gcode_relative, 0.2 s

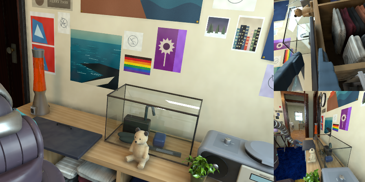R 400 271 -10, 64 -76 1, 0 -1 -100, 41. Camera -211 -338 557, 90 30 -31, 34 -93 10

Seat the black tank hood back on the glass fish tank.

G91 G1 X22.3 Y-1.0 Z4.3 A-0.1 B0.0 C0.0 S26.4
